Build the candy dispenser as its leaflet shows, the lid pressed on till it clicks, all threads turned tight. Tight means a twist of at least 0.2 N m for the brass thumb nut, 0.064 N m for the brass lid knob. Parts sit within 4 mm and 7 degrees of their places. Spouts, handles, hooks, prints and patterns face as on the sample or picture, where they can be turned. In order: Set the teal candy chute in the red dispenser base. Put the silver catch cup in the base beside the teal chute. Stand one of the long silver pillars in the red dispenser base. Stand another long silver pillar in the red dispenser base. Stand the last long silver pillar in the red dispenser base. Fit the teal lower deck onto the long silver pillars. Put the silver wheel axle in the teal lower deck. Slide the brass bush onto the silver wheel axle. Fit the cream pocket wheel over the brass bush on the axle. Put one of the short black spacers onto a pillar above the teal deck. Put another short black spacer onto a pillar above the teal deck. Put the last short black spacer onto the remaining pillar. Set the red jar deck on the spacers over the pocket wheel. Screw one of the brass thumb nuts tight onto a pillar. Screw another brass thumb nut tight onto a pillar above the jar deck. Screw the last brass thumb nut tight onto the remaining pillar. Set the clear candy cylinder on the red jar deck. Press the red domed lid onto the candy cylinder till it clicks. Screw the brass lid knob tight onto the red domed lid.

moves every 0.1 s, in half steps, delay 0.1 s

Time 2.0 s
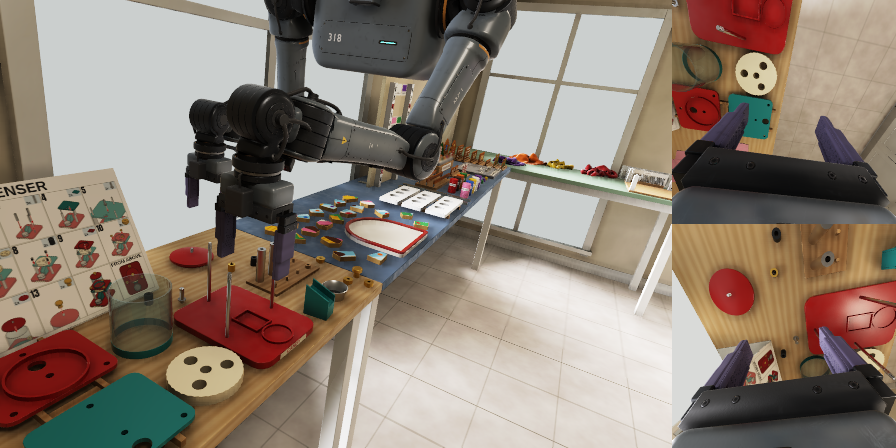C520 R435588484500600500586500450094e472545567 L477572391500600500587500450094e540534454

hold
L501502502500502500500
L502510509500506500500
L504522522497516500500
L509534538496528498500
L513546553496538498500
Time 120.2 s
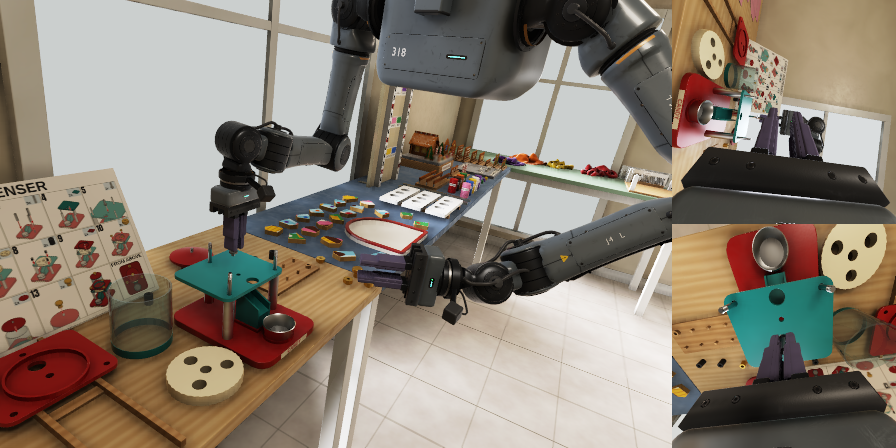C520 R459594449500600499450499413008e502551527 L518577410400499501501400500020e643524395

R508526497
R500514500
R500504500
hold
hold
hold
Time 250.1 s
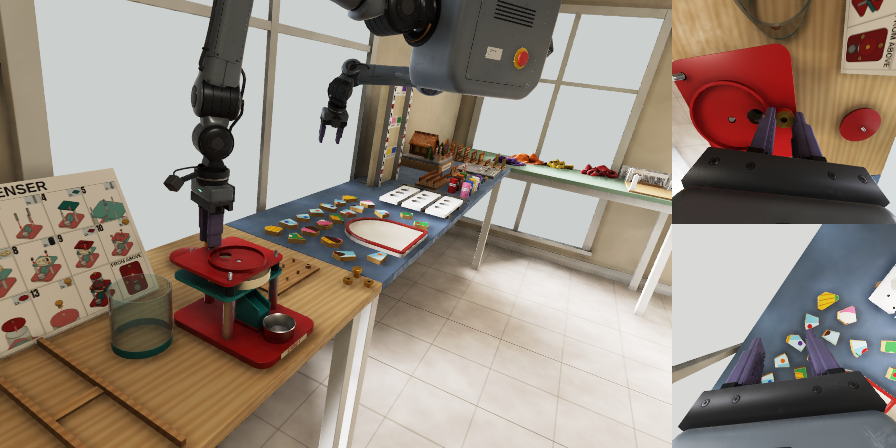C520 R501569666490593536597500526057e582499631 L443596459500600498442502581026e453451470

L494500499500606500500
L494500499500606500500
L496500501500608500500
L496500501501608502500
L496500501501608502500
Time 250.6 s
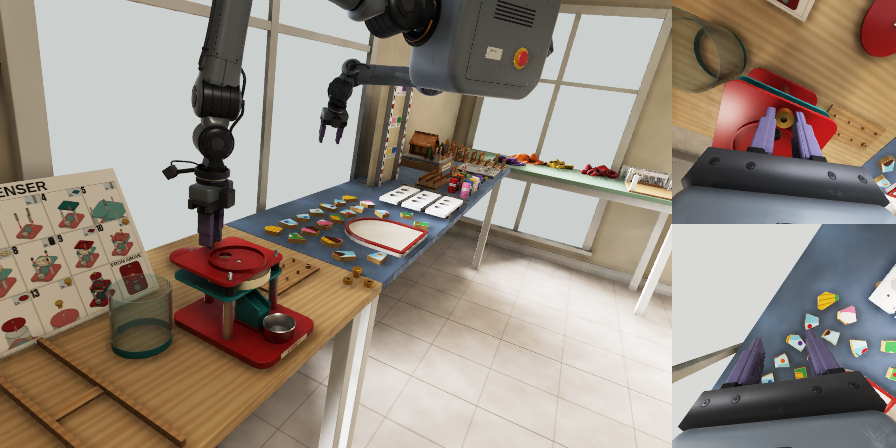C520 R501569666490593536597500526057e582499631 L443596459500600499538501593026e452452473

L496500501501606502500
L496500501500606500500
L496500501500606500500
L497500502500608500500
L497500502502608499500
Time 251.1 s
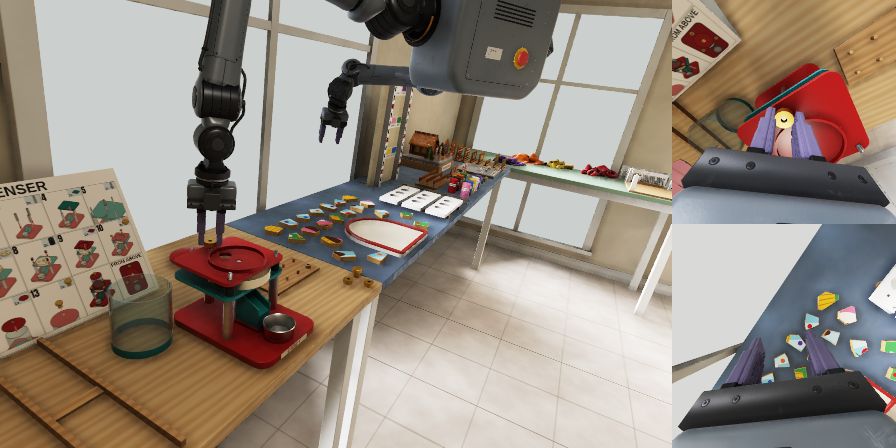C520 R501569666490593536597500526057e582499631 L443596459499600500599501517026e451452475

L497500502502604499510
L497500502500590500500
L497500502500568500500
L497500502500538500500
hold
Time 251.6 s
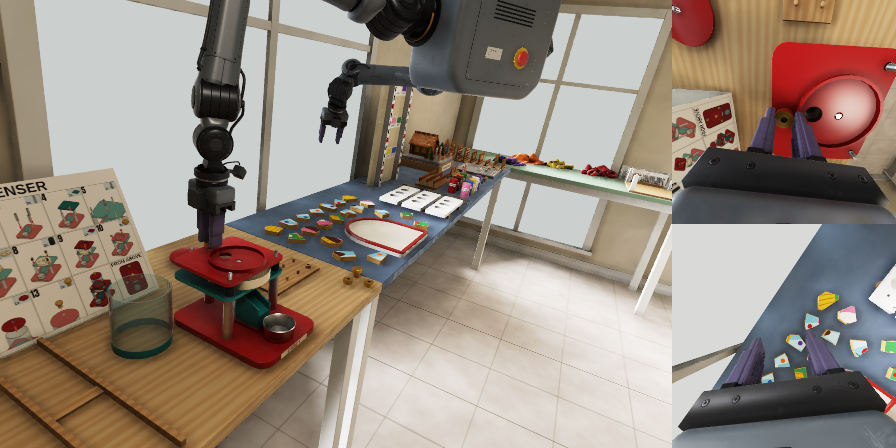C520 R501569666490593536597500526057e582499631 L443596459499600501576501435026e449453477

hold
hold
hold
hold
L500500500502472499500
L500500500500440500500
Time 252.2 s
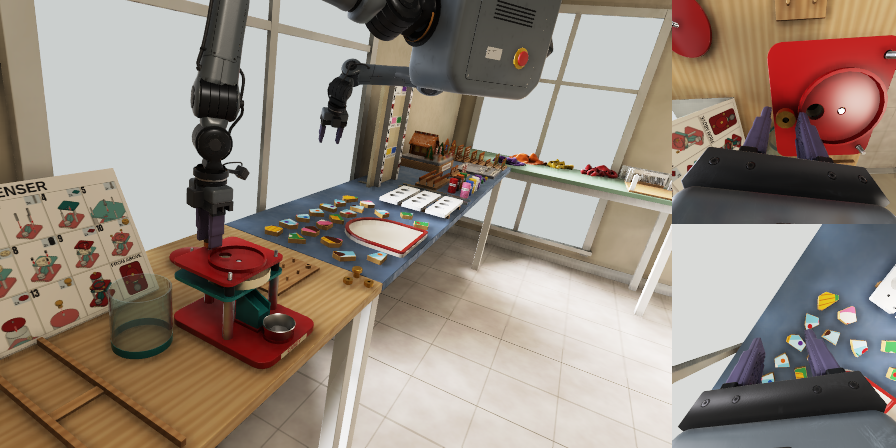C520 R501569666490593536597500526057e582499631 L443596459499600501573501431036e449453477

L500500500500414500500
L500502500500396500500
L499502498500388500500
L500500500498388501500
L500500500498388501500
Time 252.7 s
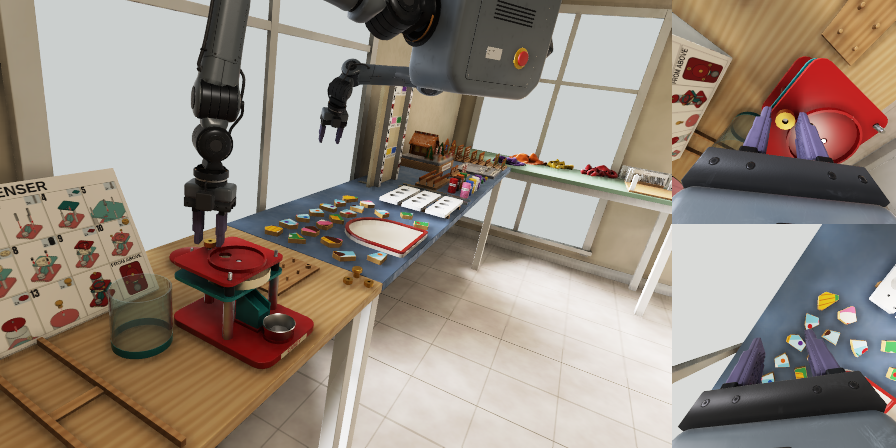C520 R501569666490593536597500526057e583499631 L443596459499600501600501507036e450453475

L500500500501388502500
L500500497501388502500
L502500499500386500500
L500502500500386500500
L500500500500388500500
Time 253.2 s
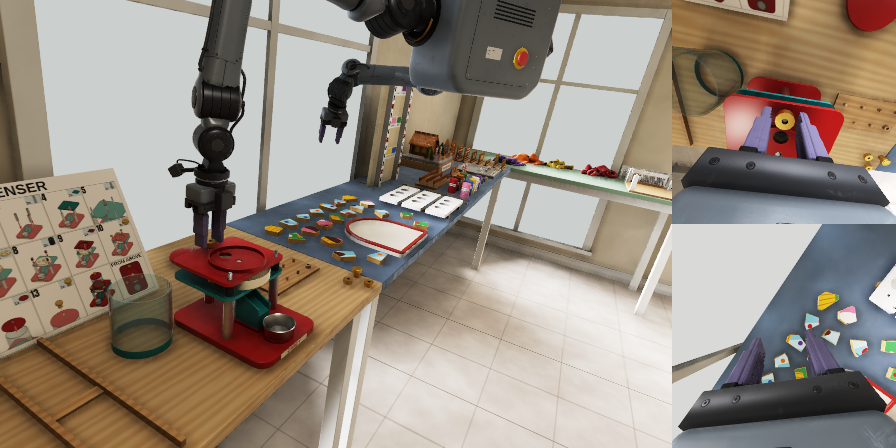C520 R501569666490593536597500526057e583499631 L443596459499600499542501591036e452452473

L500500500498388501500
L500500500498388501500
L502500499500386500500
L500500500500386500500
L500500500500388500500
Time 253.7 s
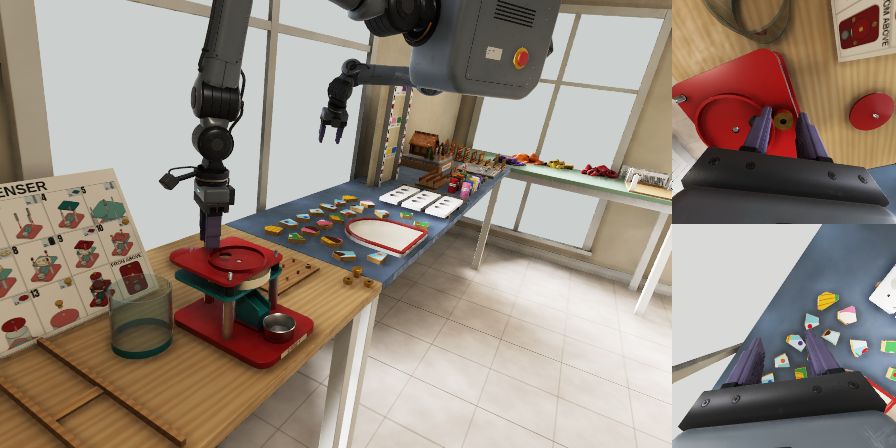C520 R501569666490593536597500526057e583499631 L443596459500600498441501581036e453452471

L501500502500388500500
L500500500500388500500
L500500500500388500500
L500500500500388500500
L500500500498386501500
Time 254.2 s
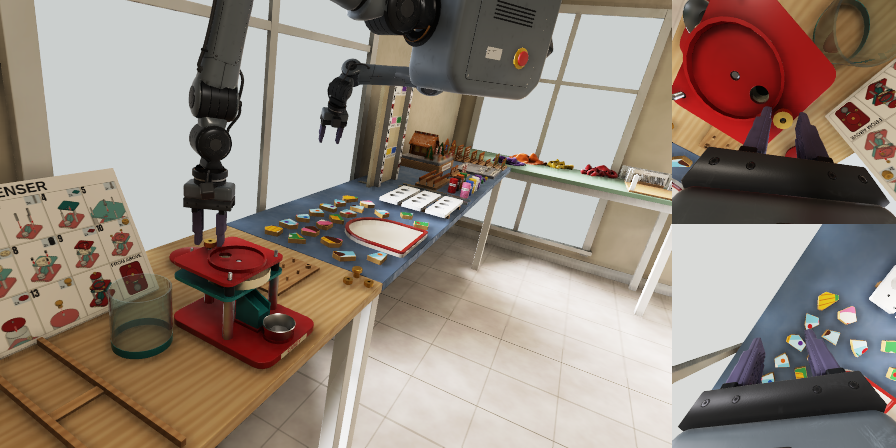C520 R501569666490593536597500526057e583499631 L443596459502600499401502487036e454452468

L501500502498386501500
L501500502500388500500
L500500500500388500500e509500486
L499500498501390502476
L498500501501406502500
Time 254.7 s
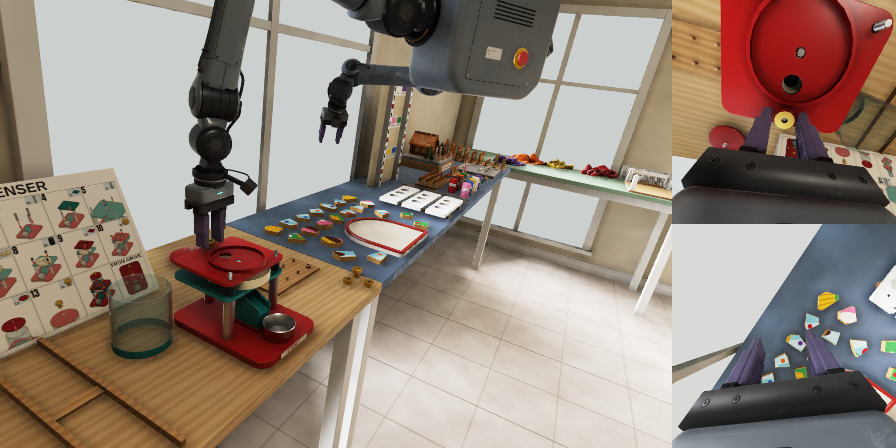C520 R501569666490593536597500526057e583499631 L443596459502600500464501407036e456452466

L500500500500428500500
L500500500500460500500
hold
hold
hold
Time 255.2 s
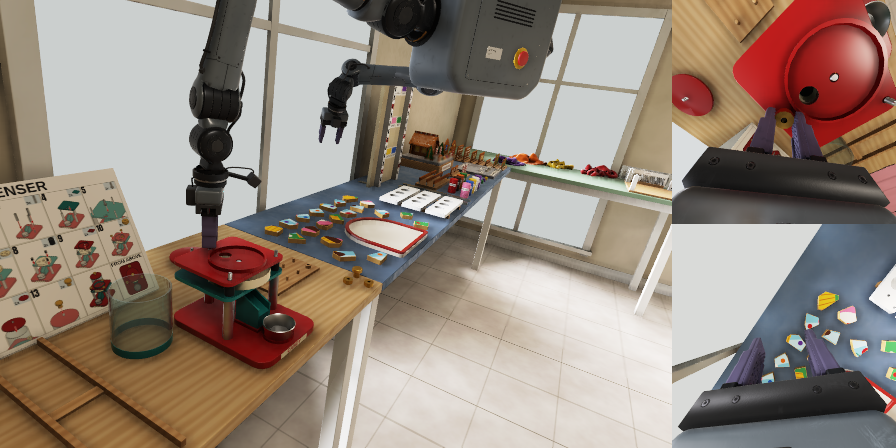C520 R501569666490593536597500526057e583499631 L443596459501600501518501402026e457452464

hold
L498500501500500500500
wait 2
L498500501500528500500
L498500501500560500500
L500500500500586500500
L500500500500604500500
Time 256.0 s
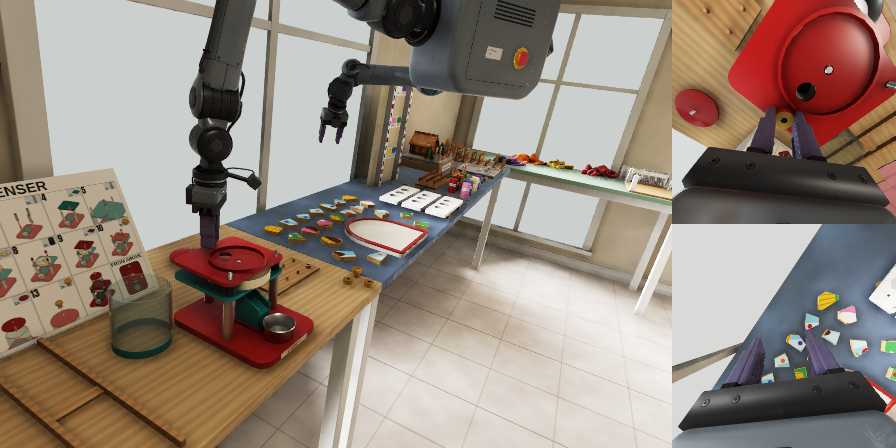C520 R501569666490593536597500526057e583499631 L443596459501600501496501400026e456452465

L500500500500610500500
L500500500499612498500
L500500500499612498500
L499500498500612500500
L499500498502614499500
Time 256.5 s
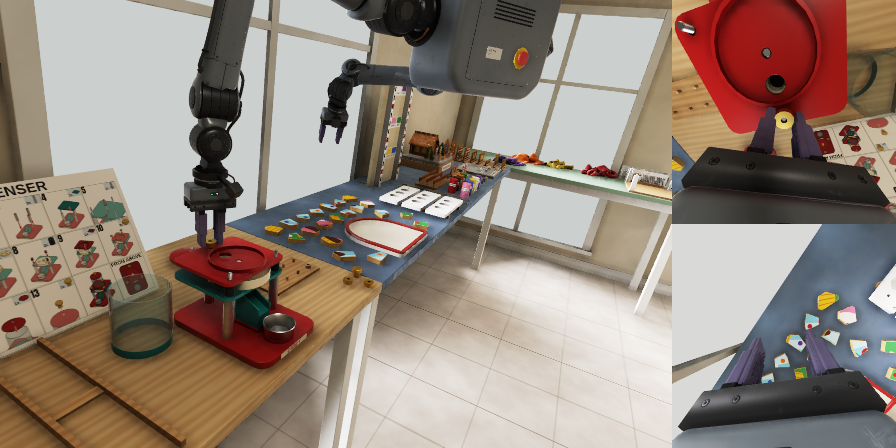C520 R501569666490593536597500526057e582499631 L443597459502600499413501452026e455452467

L499500498500614500500
L499500498500612500500
L497500500499612498500
L496500498499612498500
L496500498500612500500
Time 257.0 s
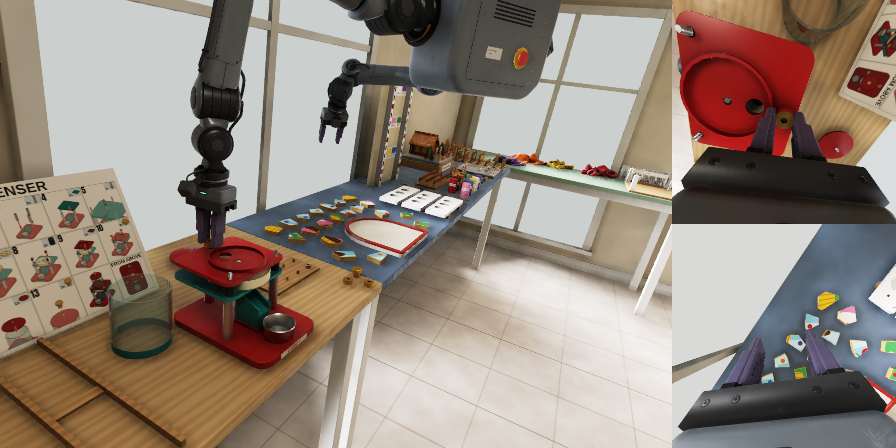C520 R501569666490593536597500526057e582499631 L443597459501600498416501553026e453452470

L496500498500614500500
L494500499500614500500
L494500499500612500500
L494500499498612501500
L496500501501612502500
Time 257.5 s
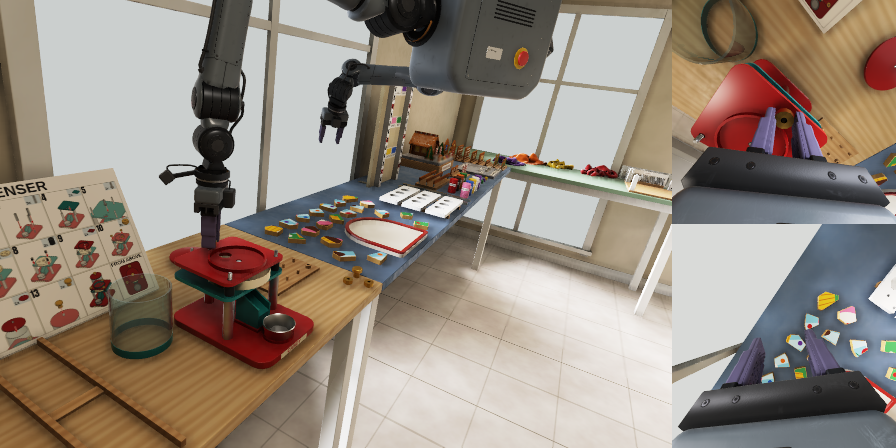C520 R501569666490593536597500526057e582499631 L444597459500600499506501600026e452452472

L496500501501612502500
L496500501500614500500
L494500502500614500500
L495500504501612502500
L495500504503612500500
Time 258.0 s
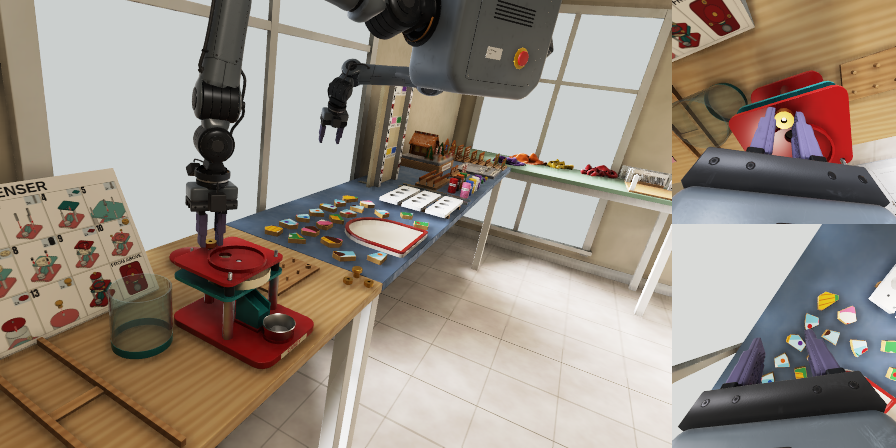C520 R501569666490593536597500526057e582499631 L443597459499600499591501542026e451453474

L497500502502614499500
L497500502500610500510
L497500502500594500509
L497500502500572500500
L497500502500540500500
